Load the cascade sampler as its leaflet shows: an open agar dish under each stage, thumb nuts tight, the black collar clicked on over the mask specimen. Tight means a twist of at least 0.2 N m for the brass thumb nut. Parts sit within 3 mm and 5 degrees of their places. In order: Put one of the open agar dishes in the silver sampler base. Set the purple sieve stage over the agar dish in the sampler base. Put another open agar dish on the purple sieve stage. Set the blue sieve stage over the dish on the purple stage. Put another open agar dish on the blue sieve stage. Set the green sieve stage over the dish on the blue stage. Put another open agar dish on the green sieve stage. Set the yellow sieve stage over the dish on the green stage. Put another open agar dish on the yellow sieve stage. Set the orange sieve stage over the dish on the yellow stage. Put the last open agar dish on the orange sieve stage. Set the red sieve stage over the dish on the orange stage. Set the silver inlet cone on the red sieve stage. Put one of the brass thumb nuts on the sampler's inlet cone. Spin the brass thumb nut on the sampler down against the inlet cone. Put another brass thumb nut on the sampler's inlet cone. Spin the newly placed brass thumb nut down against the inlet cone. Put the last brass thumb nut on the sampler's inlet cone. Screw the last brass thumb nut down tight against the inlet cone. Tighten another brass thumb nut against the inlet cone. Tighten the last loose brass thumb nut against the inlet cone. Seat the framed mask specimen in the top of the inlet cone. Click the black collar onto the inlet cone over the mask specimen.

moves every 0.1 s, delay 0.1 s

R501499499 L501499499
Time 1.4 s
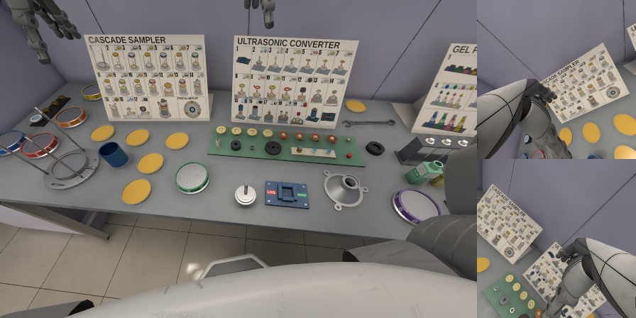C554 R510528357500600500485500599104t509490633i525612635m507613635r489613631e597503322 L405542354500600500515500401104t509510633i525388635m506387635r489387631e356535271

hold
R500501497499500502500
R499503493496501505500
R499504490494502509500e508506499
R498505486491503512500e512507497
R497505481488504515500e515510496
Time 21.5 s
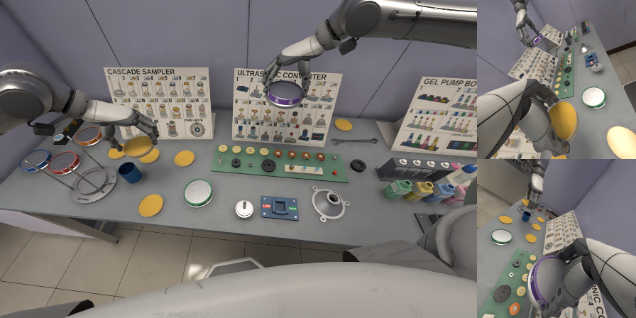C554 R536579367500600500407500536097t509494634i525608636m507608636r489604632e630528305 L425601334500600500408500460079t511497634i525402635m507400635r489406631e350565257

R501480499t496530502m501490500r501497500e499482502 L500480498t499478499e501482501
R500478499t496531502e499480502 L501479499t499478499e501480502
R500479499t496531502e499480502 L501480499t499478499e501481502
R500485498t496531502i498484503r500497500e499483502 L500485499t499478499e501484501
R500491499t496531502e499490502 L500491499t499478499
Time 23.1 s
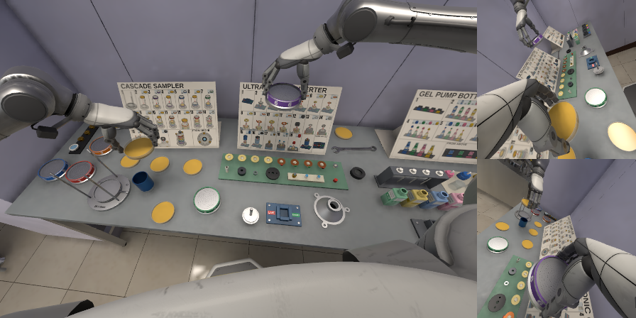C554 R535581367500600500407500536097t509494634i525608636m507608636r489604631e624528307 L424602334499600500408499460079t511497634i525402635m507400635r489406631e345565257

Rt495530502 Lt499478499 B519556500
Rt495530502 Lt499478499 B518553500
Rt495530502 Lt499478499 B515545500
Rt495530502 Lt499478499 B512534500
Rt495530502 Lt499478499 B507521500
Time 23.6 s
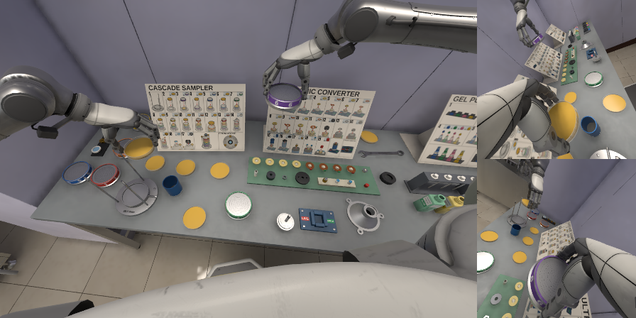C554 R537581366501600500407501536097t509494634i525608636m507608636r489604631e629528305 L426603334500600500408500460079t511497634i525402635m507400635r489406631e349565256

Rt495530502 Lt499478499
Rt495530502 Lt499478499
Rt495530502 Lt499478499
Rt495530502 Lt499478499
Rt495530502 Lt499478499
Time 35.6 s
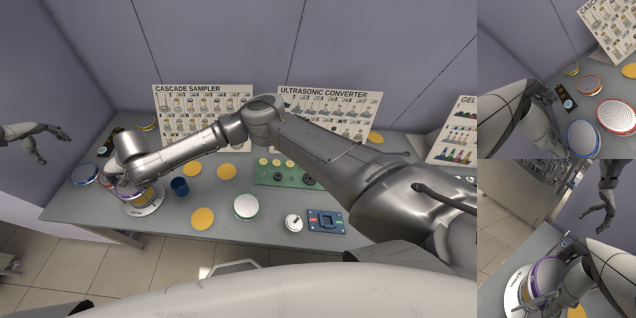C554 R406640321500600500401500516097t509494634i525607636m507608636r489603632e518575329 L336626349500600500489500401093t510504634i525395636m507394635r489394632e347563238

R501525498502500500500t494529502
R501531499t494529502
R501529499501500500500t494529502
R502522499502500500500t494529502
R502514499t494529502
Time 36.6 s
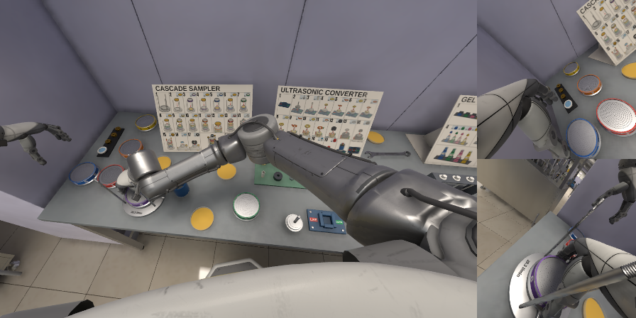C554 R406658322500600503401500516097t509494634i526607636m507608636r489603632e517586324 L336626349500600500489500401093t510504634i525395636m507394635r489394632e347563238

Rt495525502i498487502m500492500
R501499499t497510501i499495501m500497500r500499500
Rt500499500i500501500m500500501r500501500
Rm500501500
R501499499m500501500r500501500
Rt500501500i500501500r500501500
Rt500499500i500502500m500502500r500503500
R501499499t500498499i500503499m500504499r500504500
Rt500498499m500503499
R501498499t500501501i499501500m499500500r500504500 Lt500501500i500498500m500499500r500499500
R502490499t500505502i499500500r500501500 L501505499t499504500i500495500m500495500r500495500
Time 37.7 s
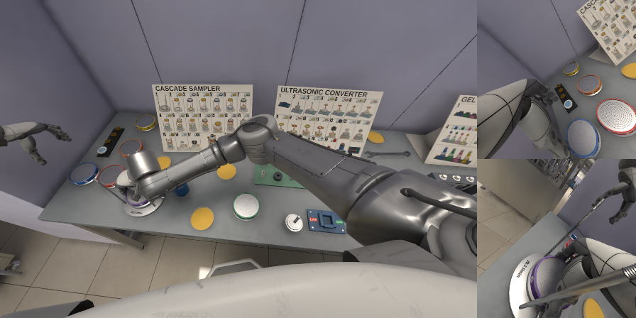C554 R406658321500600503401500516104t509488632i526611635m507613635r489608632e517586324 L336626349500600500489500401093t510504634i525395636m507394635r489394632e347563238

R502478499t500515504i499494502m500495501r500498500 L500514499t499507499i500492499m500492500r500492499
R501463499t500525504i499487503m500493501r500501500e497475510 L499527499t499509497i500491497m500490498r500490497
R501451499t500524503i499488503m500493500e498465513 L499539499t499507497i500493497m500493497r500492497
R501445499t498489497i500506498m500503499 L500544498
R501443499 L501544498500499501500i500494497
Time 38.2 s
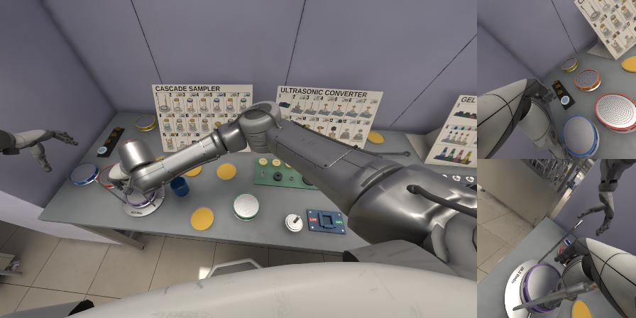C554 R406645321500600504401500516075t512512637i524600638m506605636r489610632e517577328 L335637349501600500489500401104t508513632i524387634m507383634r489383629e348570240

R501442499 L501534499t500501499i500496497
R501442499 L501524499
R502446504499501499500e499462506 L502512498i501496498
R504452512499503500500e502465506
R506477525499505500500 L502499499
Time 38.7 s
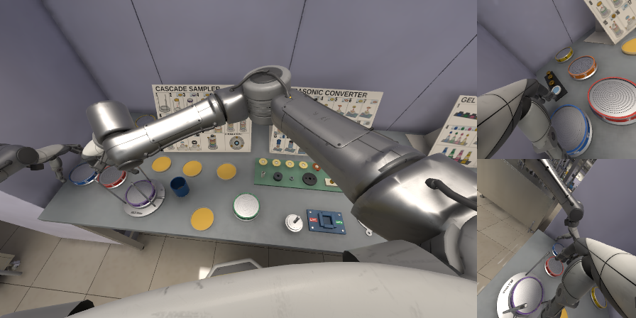C554 R406615322500600503401500517100t509492633i524606637m506611635r489611632e518558333 L335654349500600500489500401104t508515630i524387634m507382632r489381628e351579242

R508507538499506500500 L501498500
R508527544499507500500
R509533545500507501500
R509534542500507501500
R509536540500507501500
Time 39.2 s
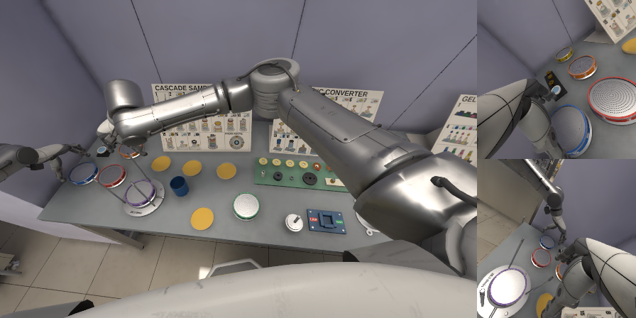C554 R409617341500600501404500527100t509492633i524606637m506611635r489611632e522558335 L335653349500600500490500401104t508515630i525387634m507382632r489381628e351579241

R508540535500507501500e496524493
R506545530501507501500e493526490
R505549523501507501500e491531487
R504551515501507501500e488534485
R503543507501505501500
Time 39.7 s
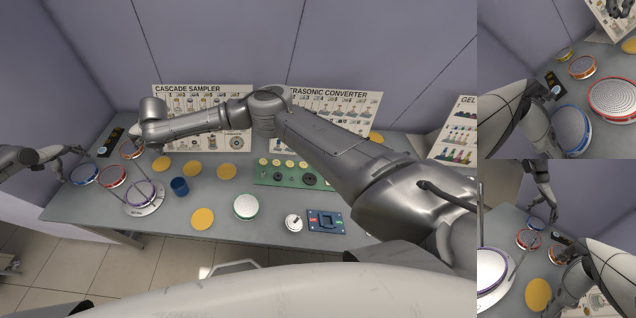C554 R412641359500600500408500539100t509491633i524606637m506611635r489611632e521572331 L335654349500600500490500401104t508515630i525387634m507382632r489381628e351579242

R502532501
R502518499501501501500
hold
R501500498
hold
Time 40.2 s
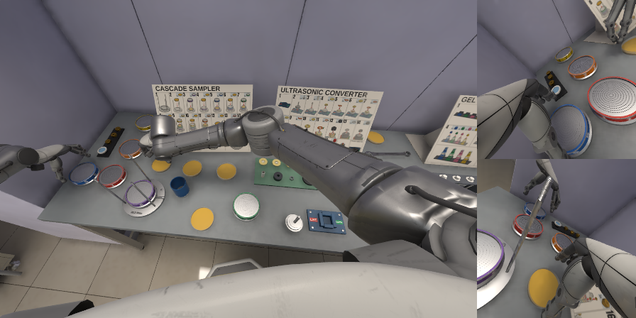C554 R413655362499600501410499544100t509491633i524606637m506611635r489611632e519582327 L335654349500600500490500401104t508515630i525387634m507382632r489381628e351579242

R501499499
hold
R501502499 L501501499
R501509499 L501509498500501500500
R500517499e488502493 L501516498
R500520498500501500500e486501492 L501519499
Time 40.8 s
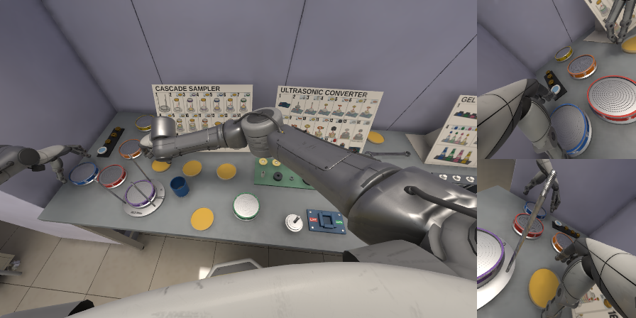C554 R412656362499600501410498544100t509491633i524606637m506611635r489611632e518583326 L334655349500600500489500401104t508515630i525387634m507382632r489381628e352580242

R501518499500501500500 L501518499
R502513499 L502514499
R502508499 L502508499
hold
R502500498 L501499499
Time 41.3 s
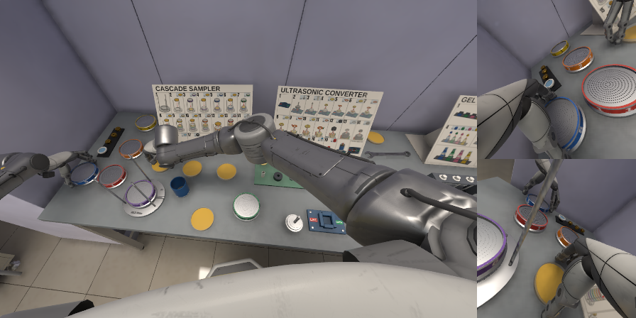C554 R412666362499600500410499545100t509491633i524606637m506611635r489611632e515585323 L335665349500600500489500401104t508515630i525386634m507382632r489381628e354586244

hold
hold
Rt501504500m500497500r500498500 Lt500498501i500504501m500502501r500503502
Rt501507500i501501498m500493500r500495500 Lt501494503i500506501m500506503r500507503
Rt502510500i501497498m500490500r500492500 Lt501491504i500500501m500509503r500510502
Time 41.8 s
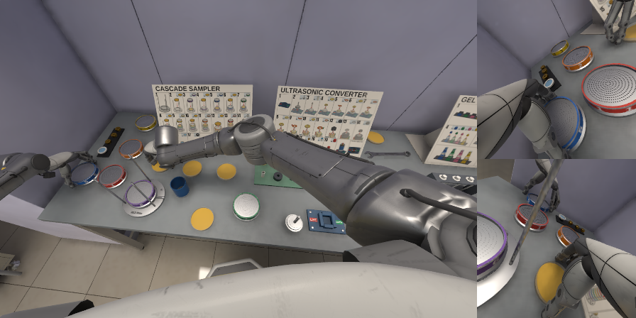C554 R412667362499600500410499545099t509493633i524606637m506610635r489611632e514585323 L334665349500600500489500401104t508515630i525388635m507383633r489382629e354586244

Ri500494499m500489500r500490500 L501499498t501496502m500511502r500511501
Rt501506500i500492499m500495500r500491500 Lt500498500i500498499m500499500r500504500
Rt500502500i500495500m500500501r500496500 Lt500488502i500506502m500499500
Rt500506500i500499500m500499500r500496500 Lt500476502i499514503m500503500
Rt501518501i500494501m500494500 Lt500468504i499519503m500509501r500502500
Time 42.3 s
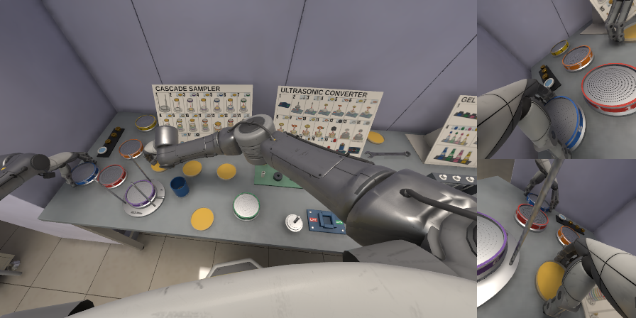C554 R412667362499600500411499545083t511501633i525599635m506601636r489598632e515585323 L334665349500600500489500401101t509507633i525390636m507390635r489392631e354586244

Rt502529499i499487501m500490499 Lt500471503i499520503m500509501
Rt502533497i499482500m500488499 Lt500468502i499523501m500513500r500505500
Rt501531497m500487499r500495500 Lt500467502m500512500r500505500
Rt501531497i499481500m500486499 Lt500467502
Rt501530497i498482500m500487499 Lt500467502i498519502r500505501
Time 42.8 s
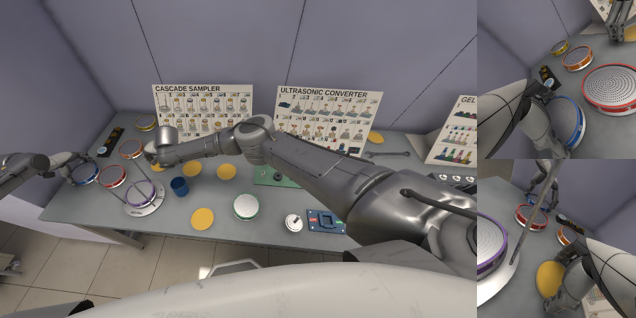C554 R412667362499600500411499545079t511505634i525599635m506601635r489596632e514585323 L334665349500600499489499401097t509506634i526394635m507392635r489396631e354586244

Rt501529497i498483500 Lt500467502r500505501
Rt501528498i498484500m500488499 Lt500467502
R502495499t501526498i499485500m500489499r500497500 L502495499t500467502
R502484499t501525499i499486501 L502486499t500467502r500504500
R502470499500499500500t500524499i499487501m500490500 L501473499t500467502
R502456498500498500500t500523499 L501458499t500467502i498521502e491477497
R502447498500497500500t501527498i499486500m500489499 L501449499t500467502
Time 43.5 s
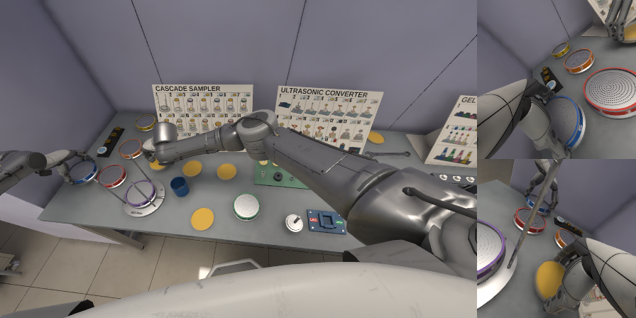C554 R412661362499600500410499544079t511504634i525598636m506601635r489595632e517582325 L335660349500600500489500401097t509506634i526393635m507392635r488397631e353583242

R502444498500496500500t501532497i498483500m500488499r500496500e507463515 L502446499t500467502
R501444498500495500500t501533497e504460513 L501447499t500467502r501504501
R501444497499494500500t501533497e501460511 L501446499t500467502
R501444493499494500500t501532497e501462509 L501446499t500467502
R500444487499494500500t501532497m501488499 L501446499t499468502i497521502r501503500
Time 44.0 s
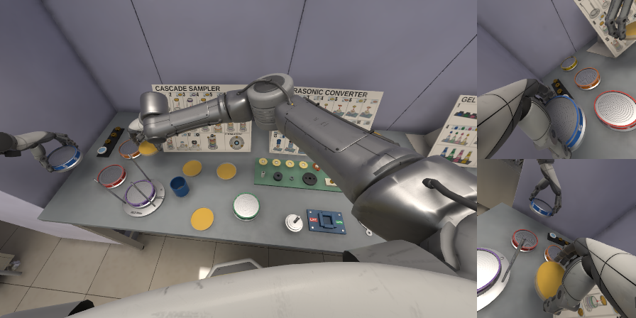C554 R412632361498600501407498537079t511504634i525598636m506600635r489594632e522563334 L335633349500600500489500401097t509506634i526393635m507392635r489397632e348567238

R498448478500494499500t501532497 L501447499t499468502
R496454469500494499500t501532497 L501446500t499468502
R495463460499495500500t500531497i499484500 L501453499t499468502
R494473453499495500500t500531497m500489499e494483498 L501464499t499468502
R493483448500494500500t500530497e491488497 L502476499t499468502
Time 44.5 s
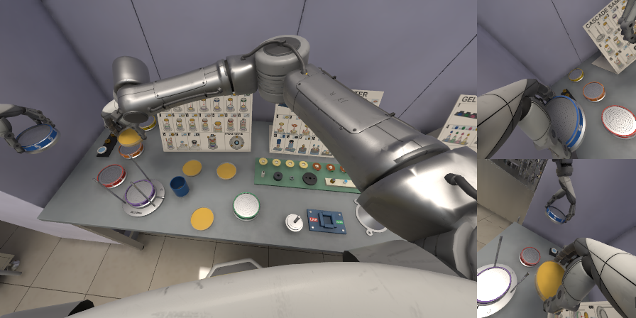C554 R410607349498600501404498528079t511504634i525598636m506600635r489594632e524547336 L334606349500600500489500401097t509506634i525393635m507392635r489397631e346554237

R492493446500494500500t500530497i498485500e488496496 Lt499468502
R493506450499495500500t500529498e485505495 L501496499t499468502
R495524461499495499500t500528498i498486500e486519494 Lt499468502
R498538475499496500500t500527498m501490499r500497500e490529494 Lt499468502e500501503
R500545489t500526498i499487500e494533495 Lt499468502
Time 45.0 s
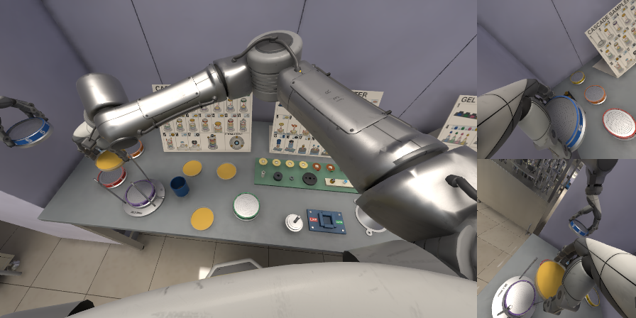C554 R406606326499600501402498519079t511504634i525598636m506600635r489594632e519547334 L334601349500600500489500401097t509506634i525393635m507392635r489397631e346552237

R502546496t499526498 Lt499468502
R503550498t499526498 L503500498t498468502
R501544499t499525498i499488500 Lt498468502r502504500
R501535499t499524499m500491499 Lt498468502
R502523499t499524499 Lt498468502
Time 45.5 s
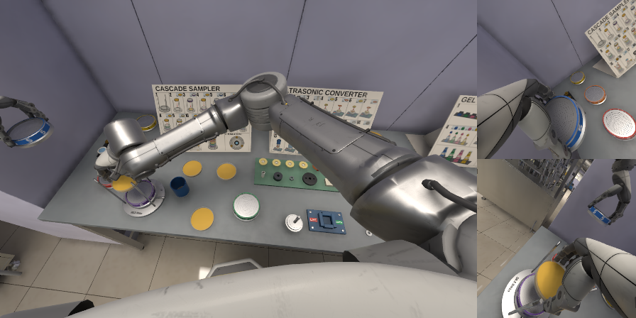C554 R405633321499600499401499517079t511504634i525598636m507600635r489594632e518565331 L335601349500600500489500401097t509506634i525393635m507392635r489397631e346551237

R502510500t499523499i498489500 Lt498468502
Rt499523499r500498500 Lt498468502
Rt499523499i499490500 Lt498468502
Rt499523499 Lt498468502
Rt499522500m501492500 Lt498468502
Rt498522500 Lt498468502
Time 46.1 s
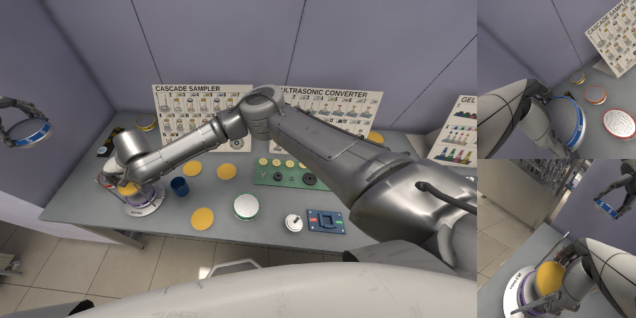C554 R405639321498600500401499517079t511503634i525598635m507600635r489594632e518570330 L335601349500600500489500401097t509506634i525393635m507392635r489397631e346551237

R502503499t498522500r501498500 Lt498468502
R502514499t499526498i498488500m500490499r501497500 Lt498469502
R503523499501499500500t499532497i498484500m500488499 Lt498469502
R503526499t500533496r500496500e494515493 Lt498469502
R502523499t499533496 Lt498469502
R502517499t499531497 Lt497469502
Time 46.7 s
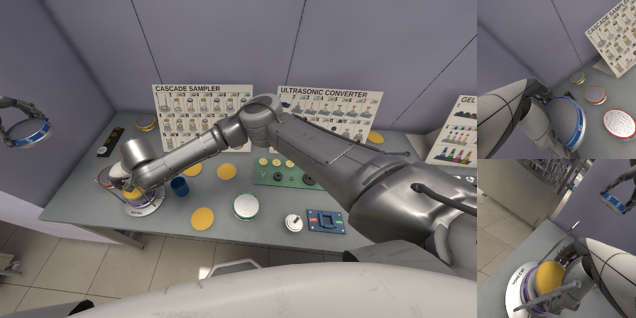C554 R406647321499600500401499516079t511504634i525598635m507600635r489594632e517575328 L335601349500600500489500401097t509506634i525393635m507392635r489397631e346551237

R502510499t499528498i498485501m500489500r500497500 Lt497469502
R502504499500500500500t498525499i499488501m500490500 Lt497469502
Rt498523499m500491500 Lt497469502i497522502
Rt498525498m500490499 Lt497469502
Rt499530498i498485500m500489499 Lt497469502
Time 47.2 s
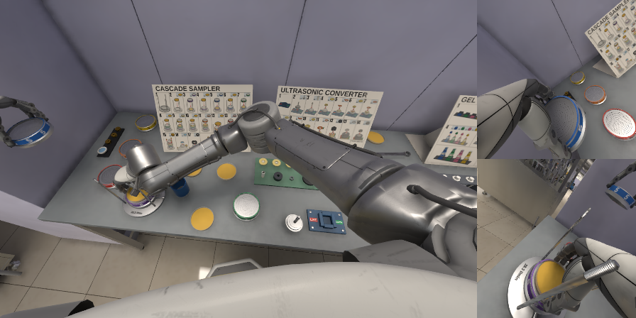C554 R406654321499600500401499516079t511504634i525598636m506600636r489594632e517579327 L335601349500600500489500401097t509506634i525394635m507392635r489397631e346551237

Rt499518500i499491501m500493500r500498500 Lt497469502
Rt500503500i500498500m500499500r500499500 Lt497469502
Rt500499500i500501500m500501500r500501500 Lt497469502
Lt497469502
Rt500500501i500501500m500501500r500502500 Lt497469502
Rt500499500i500501500m500501500r500502500 Lt497469502
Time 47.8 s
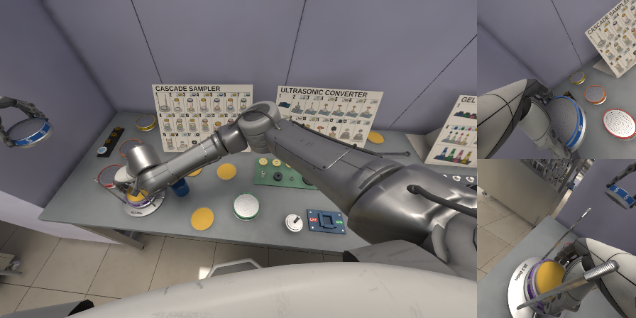C554 R406654321499600500401499516083t511501634i525600636m506602636r489595632e517579327 L335601349500600500489500401097t509506634i525394635m507392635r489397631e346551237

Rt499497500i500504500m500505500r500504500 Lt497469502
Rt499494500i500506500m500505500r500508500 Lt497469502
Rt499496500m500503500r500509500 Lt497469502
Ri500502500 Lt497469502
Rm500499500 Lt497469502
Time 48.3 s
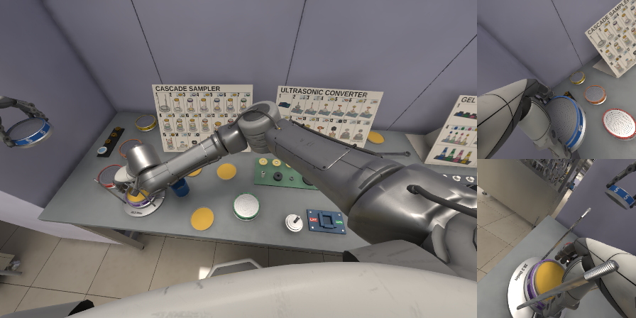C554 R406654321499600500401499516094t510496634i525606636m506606636r489604632e517579327 L335601349500600500489500401097t509506634i525394635m507392635r489397631e346551237

Lt497469502
Lt497469502
Lt496469502
Lt496470502
R501495499t499496500i500504500m500504500r500504500 L505498497501502500500t496470502
R501484499t499493499i500507499m500507500r500507499 L513498494501507500500t496470502
R501470498t499491497i500509497m500510498r500510498 L522498491500512500500t496470502
R501456498t499490495i500509495m500511495r500511496 L529498488500516500500t496470502
R502447499t499492495i500508495m500509495r500509496e500461511 L532497487500518500500t496470502
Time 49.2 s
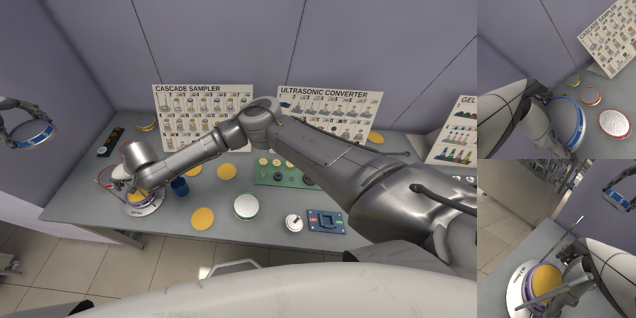C554 R406647321499600500401499516104t509490633i525613635m506613635r489613631e518575328 L339601347500600500479500402097t509507634i525394635m507392635r489397631e346550235

R502443499m500505497r500505497 L533497486500518500500t496470502
R501443499 L534498486500519500500t496470502
R501443499 L534499487500519499500t496470502
R506447501500501500500 L533499487499519499500t496470502m501511501
R519458506500502500500e515469509 L533499487499519500500t496470502
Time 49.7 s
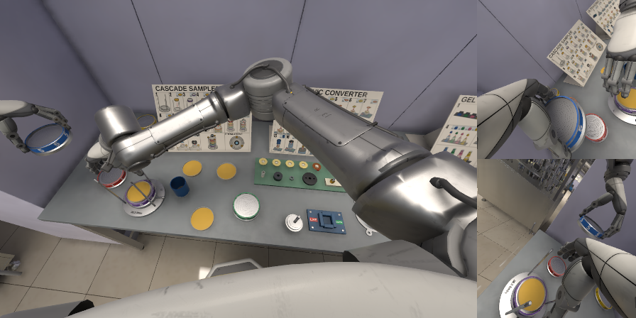C554 R406618321499600501401498516104t508482628i525620630m506621631r489622627e519555334 L356601341500600501448501415097t509507634i525394635m507392635r489397631e345549232

R534475511500504499500 L534498487500519500500t496470502e500503504
R545496516500504499500 L535498487500519499500t496470502
R550511518499504500500 L535497487499519499500t496470502m500511500
R551520518499504500500 L534499487499519500500t496470502
R551520518499505499500 L533498487500519500500t496470502
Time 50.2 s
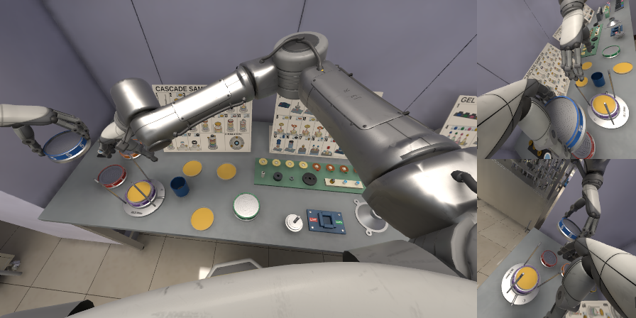C554 R421608327499600501402498521104t508482628i525621630m506621631r489622627e536548340 L371601335500600501424500435097t509507634i525394635m507393636r489397631e345550233

R551519517500505499500 L533499486500519499500t496470502
R551519517500504499500 L533499486499519499500t496470502
R551519517500504499500e546510499 L533498487499519500500t496470502
R550518518500504499500e546507497 L534499487500519500500t496470502
R550518518500504500500e546508494 L534501487500518500500t496470502
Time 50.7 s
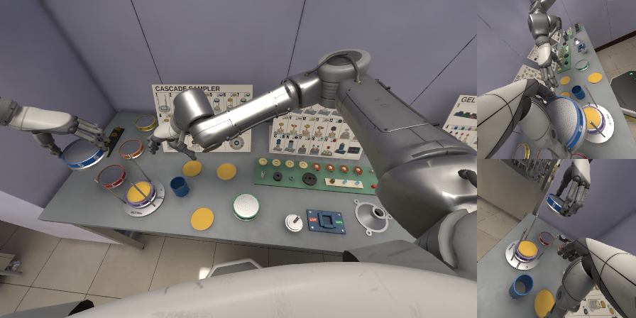C554 R450620337499600501405498530104t508482628i525621630m506621631r489622627e562556341 L390601327500600500405500468097t509507634i525394635m507393636r489397631e346554237

R550519517499504500500e545507492 L531505488500518499500t496470502
R549519517499504499500 L526513489499519499500t496470502
R547524516500505499500 L520525492499517500500t496470502
R542531515500505500500 L511534496500510500500t496470502
R535539512500504500500 L505543497500505500500t496470502
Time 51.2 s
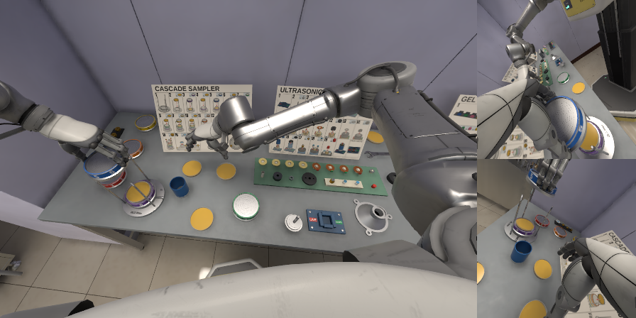C554 R475630347499600501407499538104t508482628i525621630m506621631r489622627e586561336 L404607322500600500400500501097t509507633i525394635m507393636r489397631e347562245

R525545508500504499500 L501546498t496470502
R516546504500504499500 L501544499t496470502
R508538501 L501535499t496470502
R503524500 L501522499t496470502
R502511499e498508498 L501510498t496470502
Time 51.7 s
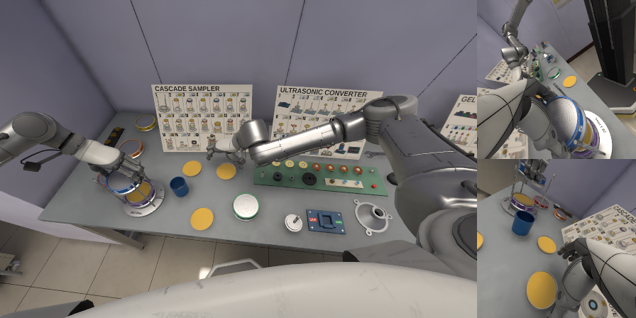C554 R487651351500600500410500543104t508482628i525621630m506621631r489622627e594577329 L405629321501600500400501506097t509507633i525394635m507393636r489397631e350575245

Re499501500 Lt496469502
Lt496469502
Lt496470502
Lt496470502
Lt496470502
Lt496470502
Lt496470502
R500499499 Lt496470502
Lt496470502
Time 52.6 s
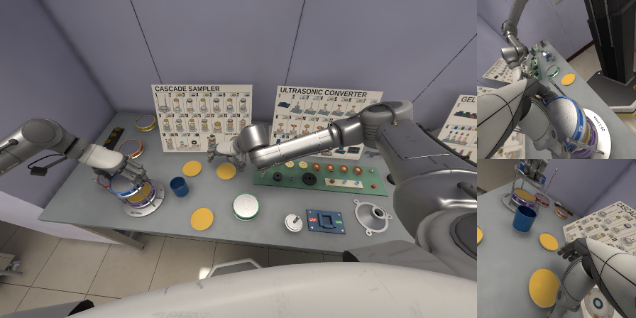C554 R487655351500600500410499543104t508482628i525621630m506621631r489622627e594579329 L405634321500600500400500506097t509507633i525394635m507393636r489397631e350577245

Lt496470502
Lt496470502
Lt496470502
Rm500499500r500498501 L501499499t496470502
R501506500500501501500t500504503i500497503m500495503r500495503 L501506500t496470502
R501514500t501507505i500493505m500492505r500492505 L501515500t496470502
R501519500501501501500t501510505i500490505m500490504r500490504 L502526500501500501500t496470502e504512503
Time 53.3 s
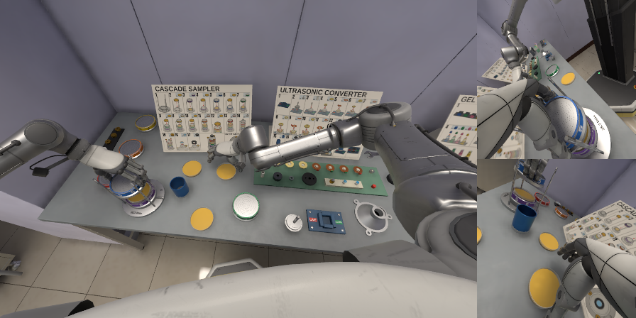C554 R487657351499600500410499544104t508483630i525620631m506618632r489619629e594580329 L405636321500600500400500506097t509507633i525394635m507393636r489397631e350577245

R501520500t502511503i499488503m500489502r500489502 L501533500t496470502
R501517499t500501500i500489501m500489500r500489500 L501529500t496470502
R501511499t500499500i500491500m500489500r500489500 L502521499501500501500t496470502
R501506499t500502500m500495500r500491500 L501514499t496470502
Rt501508501m500495500r500495500 L502509499t496470502
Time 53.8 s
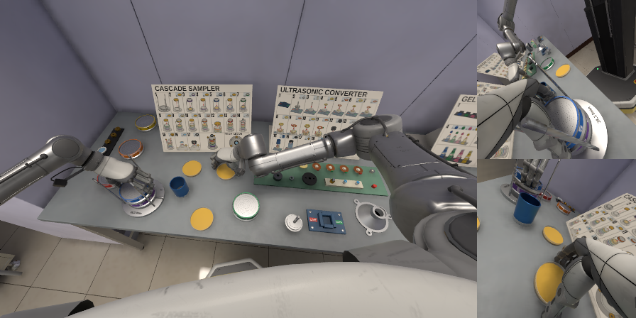C554 R487666351499600501411498545095t509490633i525601636m506601635r489601631e593587326 L405650322499600501400499506097t509507633i525394635m507393636r489398631e353584245

Rt501509500i500497499m500496500r500497500 L501505499t496470502
Rt501509500i500497500 Lt496470502
Rt501504500i500496500 Lt496470502
Rt500508501i500496500m500497500r500497500 Lt496470502i496521501r501504501
Rt500519501i499490500m500493499r500496500 Lt496470502
Rt501531499i499484500m500489499 Lt496470502
